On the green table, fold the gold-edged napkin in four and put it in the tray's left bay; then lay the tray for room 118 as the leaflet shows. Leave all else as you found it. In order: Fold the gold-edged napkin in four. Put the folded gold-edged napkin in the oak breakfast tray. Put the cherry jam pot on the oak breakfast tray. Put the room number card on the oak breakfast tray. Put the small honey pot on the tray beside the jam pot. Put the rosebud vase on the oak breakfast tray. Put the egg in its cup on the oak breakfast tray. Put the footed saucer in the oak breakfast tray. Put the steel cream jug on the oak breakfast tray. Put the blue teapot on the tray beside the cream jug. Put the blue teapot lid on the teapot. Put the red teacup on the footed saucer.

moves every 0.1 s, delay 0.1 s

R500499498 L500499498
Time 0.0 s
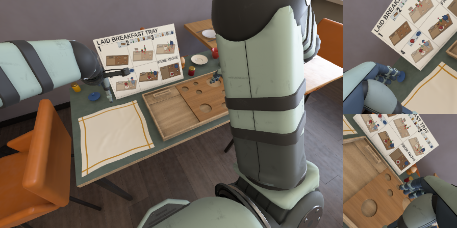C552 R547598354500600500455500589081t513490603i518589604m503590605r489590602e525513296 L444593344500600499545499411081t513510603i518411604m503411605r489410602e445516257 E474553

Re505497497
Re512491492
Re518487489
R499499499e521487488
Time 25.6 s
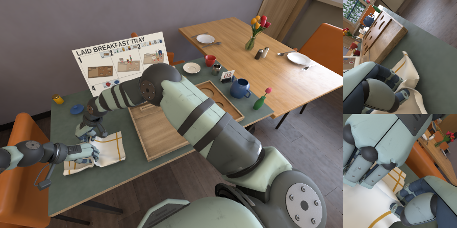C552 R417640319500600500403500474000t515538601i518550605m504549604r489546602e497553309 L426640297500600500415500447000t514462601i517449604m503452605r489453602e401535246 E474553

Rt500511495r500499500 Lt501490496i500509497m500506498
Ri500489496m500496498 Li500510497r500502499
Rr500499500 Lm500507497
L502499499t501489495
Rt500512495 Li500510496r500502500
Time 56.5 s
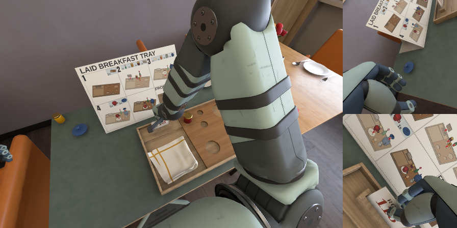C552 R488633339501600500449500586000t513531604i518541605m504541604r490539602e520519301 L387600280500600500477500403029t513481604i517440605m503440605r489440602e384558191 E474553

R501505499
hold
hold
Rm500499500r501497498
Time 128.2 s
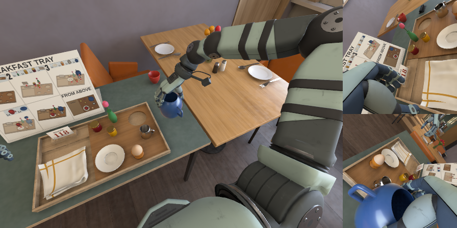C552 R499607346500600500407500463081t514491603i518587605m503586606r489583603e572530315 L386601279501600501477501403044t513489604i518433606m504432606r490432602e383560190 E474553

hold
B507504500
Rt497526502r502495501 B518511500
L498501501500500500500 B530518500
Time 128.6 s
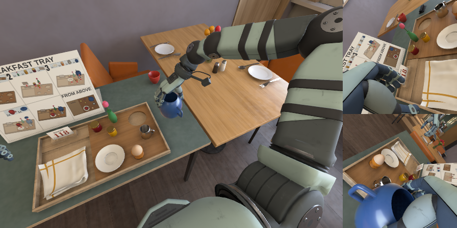C552 R499607346500600501407500463081t514491603i518587605m503586606r489583602e571530315 L386600279501600501477501403044t513489604i518433606m504432606r490432602e382560191 E474553

B540523500
B546526500
B546526500
B542524500
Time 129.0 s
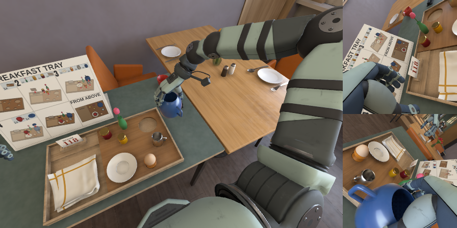C552 R499607346500600500407500463081t513491603i518587605m503587606r489583603e572530315 L386601279501600501477501403044t513489604i518433606m504432606r490432602e383560191 E474553

B536521500
R504497496 B526515500
B513508500
hold
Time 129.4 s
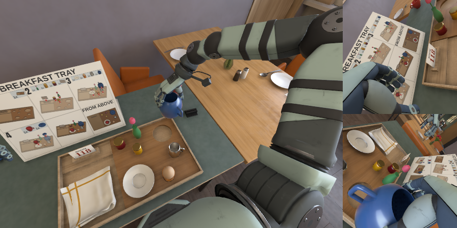C553 R500607345500600500407500463081t512491603i518587605m503587606r489583603e574530314 L387601278501600501477501403044t513489604i518433606m504432606r490432602e385560189 E474553

hold
hold
hold
hold
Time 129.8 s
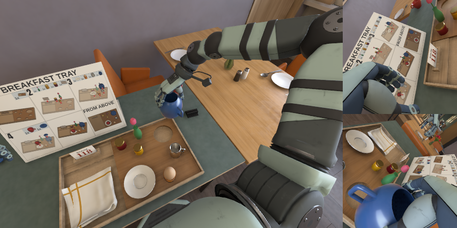C552 R499607346500600501407500463081t512491603i518587605m503587606r489583603e572530315 L386600278500600501477501403044t513489604i518433606m504432606r490432602e383560190 E474553

hold
hold
hold
Rt498525502i498486503m500487500
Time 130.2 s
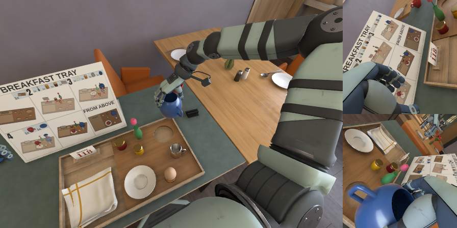C552 R499607346500600500407500463081t512491603i518587605m503587606r489583603e573530314 L386601278501600501477501403044t513489604i518433606m504432606r490432602e384560190 E474553

hold
R499504496500498500500
R496511490500495500500
R494520483500491500500
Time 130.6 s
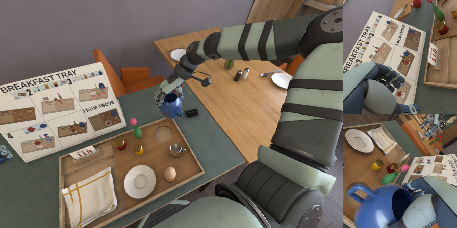C552 R499608345500600500408500462081t512491603i518587605m503587605r489583603e572530315 L386600279501600501477501403044t513489604i518433606m504432606r490432602e383560190 E474553

R491528477500487500500
R491530476500486500500
R491527478501487500500
R493521482501490501500
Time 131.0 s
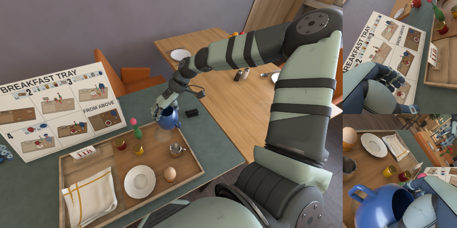C552 R495620337500600500415500447081t512491603i518587605m503587605r489583603e566533319 L386600279501600501477501403044t513489604i518433606m504432606r490432602e383560190 E474553

R496515487500493501500
R499508492500496500500
hold
hold
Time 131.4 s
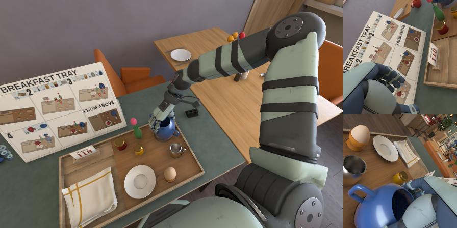C552 R493627331500600500422500437081t512491603i518587605m503587605r489583603e561535322 L386600278501600501477501403044t513489604i518433606m504432606r490432602e384560190 E474553

R500499500t499524503i498486503r502494501
R498501499499500500500
R497504498
R498506498
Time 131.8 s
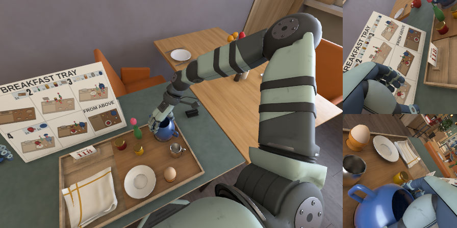C552 R492628331500600500422500437081t512490603i518586605m503586605r489583603e560535322 L386600279501600501477501403044t513489604i518433606m504432606r490432602e383560190 E474553

R500506499
R501506500
R502505499
R502503499
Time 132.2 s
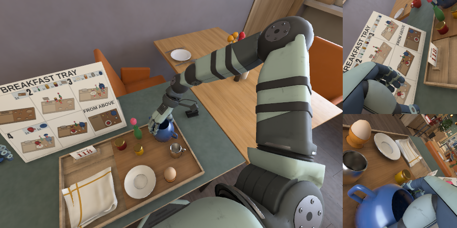C552 R492632330500600499422500437081t512489603i518586605m503586605r489583603e559537323 L386600278501600501477501403044t513489604i518433606m504432606r490432602e383560190 E474553

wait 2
R501500500t499518503i498491502m501491501r502497500
Rt500506502i499497501m500497501r501499500
Rt500499500i500501500m500501500r500501500
hold
Rm500501500r500501500
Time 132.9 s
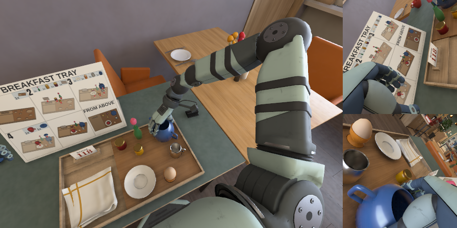C552 R492632330500600499422500437081t512488603i518587605m503586606r490583603e558538324 L386600279501600501477501403044t513489604i518433606m504432606r490432602e383560190 E474553

Rt500501500i500501500m500501500r500501500
Rt500499499i500503498m500503499r500503500
Rt500495498i500510495m500506498r500508498
Rt500493496i499511493m500509495r500511496
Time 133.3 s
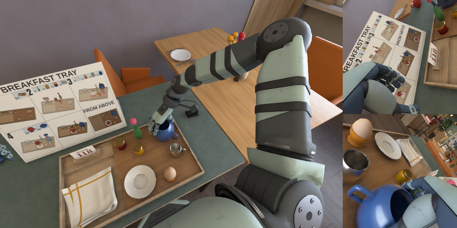C552 R492632331500600499422500437081t513486602i518588604m503588605r489585603e558538324 L386600279501600501477501403044t513489604i518433606m504432606r490432602e383560190 E474553

Rm500508496r500509495
Rt500497498i500503498r500507496
hold
Ri500499501m500501499
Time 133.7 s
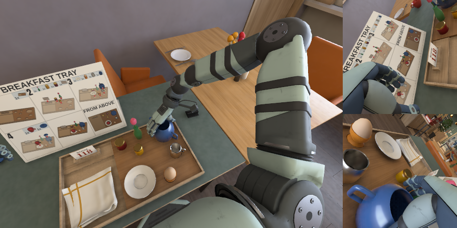C552 R492632331500600499422500437081t513479599i517599598m503597601r489596598e558538324 L386600279501600501477501403044t513489604i518433606m504432606r490432602e383560190 E474553

Rt500501499
hold
Rt500501500r500501500
hold
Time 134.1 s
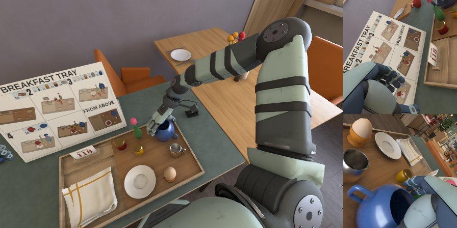C552 R492632330500600499422500437081t513480598i518598599m503598600r489598597e558538324 L386600279501600501477501403044t513489604i518433606m504432606r490432602e384560190 E474553

hold
E509499
E533495
E563489
E586485
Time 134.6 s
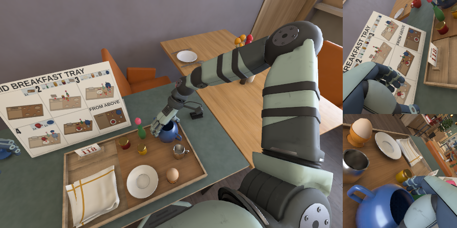C552 R496632331500600499420500440081t513481598i518598599m503598600r489599597e562538321 L388601283501600501473501404044t513489604i518433606m504432606r490432602e382560195 E476553

E589485
E569489
hold
hold
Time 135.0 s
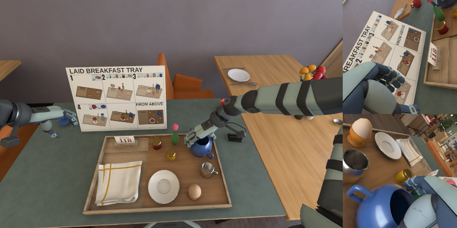C548 R533634325500600499403500474081t513481598i518598599m503598600r489599597e591539292 L415602321501600500439501421044t513489604i518433606m504432606r490432602e377561242 E498549

hold
hold
hold
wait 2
R501490499 L495503505500496500500t500499500i500501500m500501500r500502500
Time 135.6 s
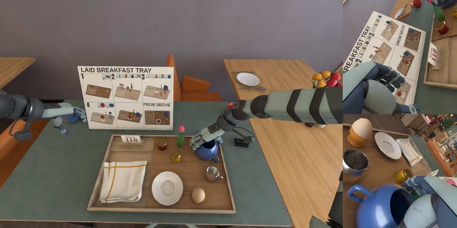C548 R537634324500600499403500478081t513481598i518598599m503598600r489599597e593539289 L419602324501600500436501423044t513489604i518433606m504432606r490432602e378561246 E500549

R501479498 L487508513500492500500t500493499i500504499m500503499
R503469498500502500500 L480513520500487500500t499499500i500501500m500502500r500501500
R507464499500505500500 L475516526500484500500t500496500i500503500m500502500r500501500
R514460499500509501500e517488474 L473518528500483500500t500502500i500499500m499500500
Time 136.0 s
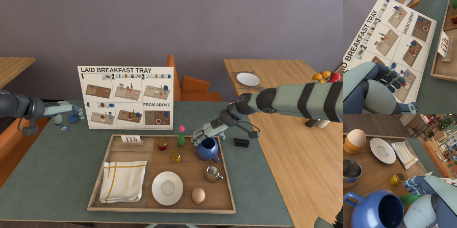C548 R537624324500600500402500480081t513481598i518598599m503598600r489599597e595535285 L412606331501600500449501414039t513486604i518435605m504434605r490433602e378561247 E500549

R521458499499513501500e521490468 L473518529501482501500t500501500
R525461499500516500500e520491467 L474517529501482501500m500499500
R527468499500517500500 L474517529500482500500
R526477500500517500500 L473518529500482500500
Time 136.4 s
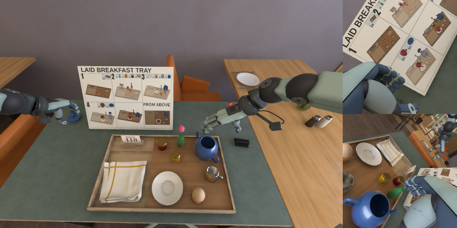C548 R546607324499600500400499501081t513481598i518598599m503598600r489599597e603530271 L399615344501600500473500404040t513487604i518434605m503434605r490434602e380559254 E500549

R526485500500517500500 L472518530501482501500
R526490500500517500500 L473518530501482501500
R526493500499517500500 L473518529501482500500
R526496500499517499500 L473517529501482500500
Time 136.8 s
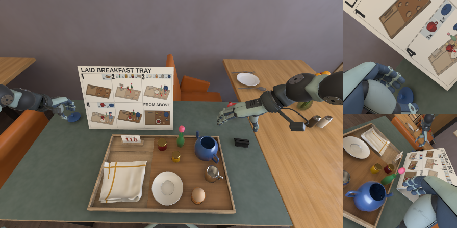C548 R558600325499600500404499527081t513481598i518598599m503598600r489599597e610530259 L387623357501600500500500400040t513487604i518434605m503434605r490434602e384557264 E500549

R526497500500516499500 L474517528500483500500
R526498500501516500500e512510484 L477515526500484500500
R526498500500517500500e519524487 L480513522501486500500
R526500500500517500500e522535491 L486509516501490501500
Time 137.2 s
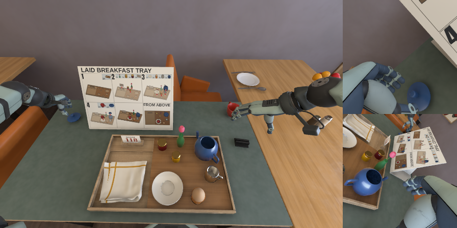C548 R570599326499600500414499550081t513481598i518598599m503598600r489599597e616533251 L375631369502600499525499403040t513487604i518434605m503434605r490434602e392560279 E500549

R526502500500517499500e519535494 L491506511501493501500
R523503499500515499500e514529496 L496502505
R519504498500512500500e509523497 L499500500500499500500
R514504499500509500500e505515498
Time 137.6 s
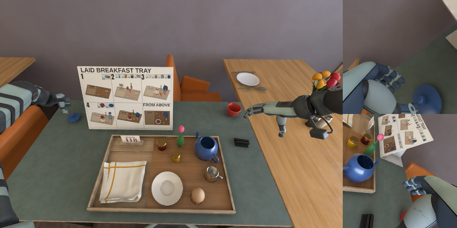C548 R580600326500600501428499570081t513481598i518598599m503598600r489599597e624548247 L371633373501600500533500406040t513487604i518434605m503434605r490434602e397564285 E500549

R510502499500507499500e502508500
R505501499e500502502
hold
hold
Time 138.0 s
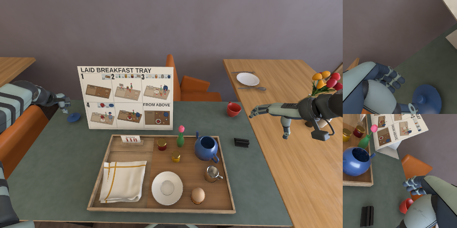C548 R584601326500600501434500575081t513481598i518598599m503598600r489599597e626553246 L371633374501600500534499406040t513487604i518434605m503434605r490434602e397564286 E500549

L500499499
hold
L500501499t500499500i500501500m500502500r500502500
L501507498t500495500i500505500m500505500r500505500
L501514497m500505500r500505500
L501519497t500499500i500502500m500501500
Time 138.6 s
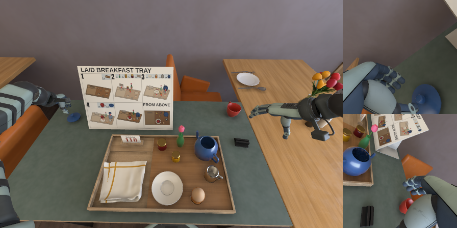C548 R584601326500600501434500575081t513481598i518598599m503598600r489599597e626553246 L371634374501600500534499406039t513486604i518435605m503435605r490435602e397565286 E500549

L501520498t500496500i500501500m500501500r500505500
L501516499t499500500m500502500r500501500
L500511499t500497500i500504500m500505500r500504500
L500505499t500496500i500504500m500505500r500505500
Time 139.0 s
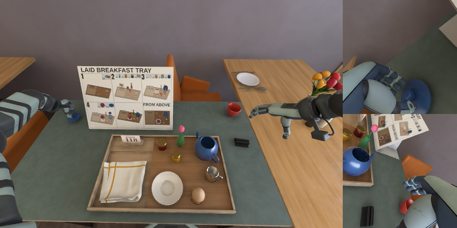C548 R584601326500600501434500575081t513481598i518598599m503598600r489599597e626553246 L372643373501600500534499406030t513482604i518439605m503439605r490441602e398569287 E500549

Li500504500m500505500
Lt500496500i500504500m500505500r500505500
Lt500496500i500504500m500505500r500505500
Lt500496500i500504500m500505500r500505500
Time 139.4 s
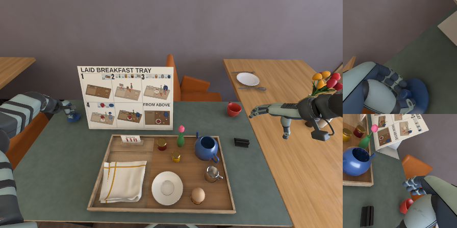C548 R584601326500600501434500575081t513481598i518598599m503598600r489599597e626553246 L372645373501600500534499406021t513478604i518444605m503445605r490446602e398570287 E500549

Lt500496500i500504500m500506500r500505500
Lt500496500i500504500m500506500r500505500
Lt500496500i500504500m500506500r500505500
Lt500501500i500505500m500500499r500505500
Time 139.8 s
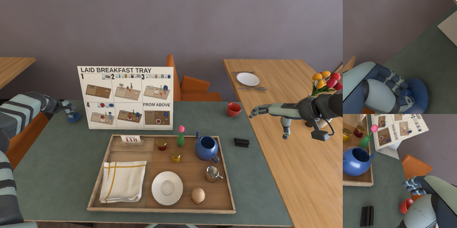C548 R584601326500600501434500575081t513481598i518598599m503598600r489599597e626553246 L372645373501600500534499406012t513474605i518449605m503451606r490453602e398570287 E500549

Li500505500
L501498498t500494498i500501499m500504498
L502488497t501486496i500503498m500506498
L505476496500501500500
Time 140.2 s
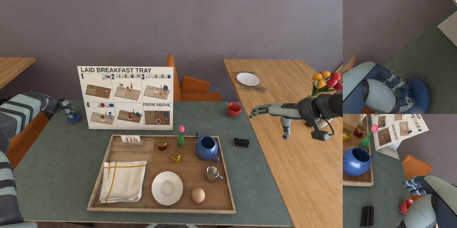C548 R584601326500600501434500575081t513481598i518598599m503598600r489599597e626553246 L372644373501600500534499406011t513475605i518452606m503452605r490457602e398570287 E500549

L516465490500503500500t501487496i499505498m501506498
L526459484500504500500i499507498e485476478
L530457481500505500500t500488496m501507497e486478477
L531458482500505500500t500486496i500508497m500508497e491478480
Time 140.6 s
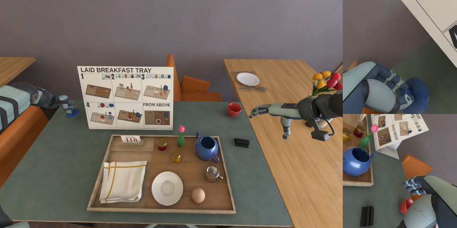C548 R584601326500600501434500575081t513481598i518598599m503598600r489599597e626553246 L378631369501600500530500405008t514472604i517451605m503452606r490458602e393561280 E500549

L531459482500505500500t500484495i500509497
L532459482500506499500t500483494m500508496
L531458482499506499500m501508496
L532457482499505500500
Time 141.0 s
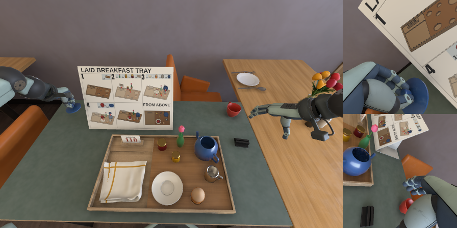C548 R584601326500600500434500575081t513481598i518598599m503598600r489599597e626553246 L392613362501600501522501403007t514471604i518451605m503453606r490458602e389552271 E500549

L533458481500505500500
L533462480500506500500
L537469478499506500500
L542477476499507500500
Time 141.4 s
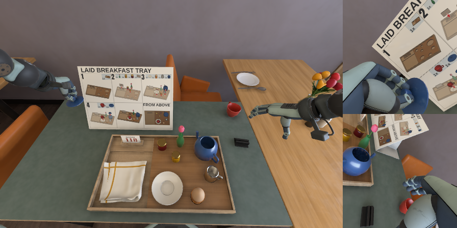C548 R584601326500600501434500575081t513481598i518598599m503598600r489599597e626553246 L406595354501600501514501401007t514471604i518451605m503452606r490458602e389544266 E500549

L545487474500508499500t499486496
L546495473500508499500t499485494m501509495e502496498
L547498472500508500500e504495501
L547499473500508500500t499484494
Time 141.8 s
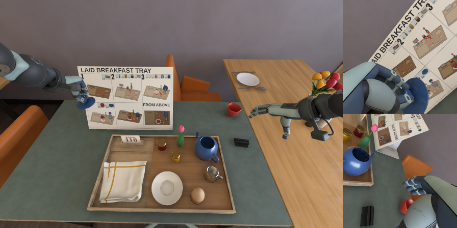C548 R584601326500600500434500575081t513481598i518598599m503598600r489599597e626553246 L426589344501600501503501400007t514472605i518452605m503453606r490458602e390540263 E500549

L547498473500508499500
L548499474499508499500
L550499479499508500500
L552499484500508500500
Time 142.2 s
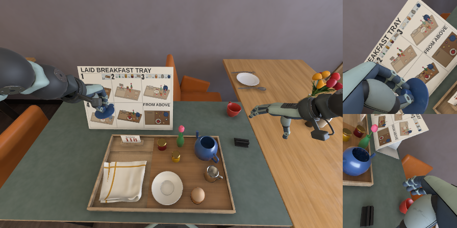C548 R584601326500600501434500575081t513481598i518598599m503598600r489599597e626553246 L447589332501600500491500400007t514472604i518452605m503453606r490458602e394535264 E500549

L553499490500508500500e529484520
L554499494500508499500
L554499496500508499500
L553499497500508499500
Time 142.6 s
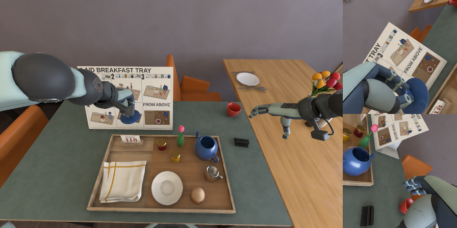C548 R584601326500600501434500575081t513481598i518598599m503598600r489599597e626553246 L470588328501600500479500402007t514472604i518452605m503453606r490458602e407527273 E500549

L553500497500508500500t498490497i499505498m500508496
L551501497500508500500e540495519
L547505496501507499500
L541511497501506499500
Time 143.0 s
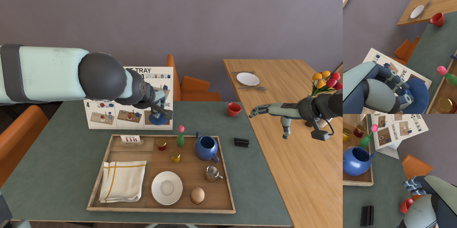C548 R584601326500600501434500575081t513481598i518598599m503598600r489599597e625553246 L494589327500600500467500406008t513472604i518452605m503453606r490458602e425522281 E500549

L535515497500506500500
L530517497500505500500
L526519497500504499500
L525520497501504499500
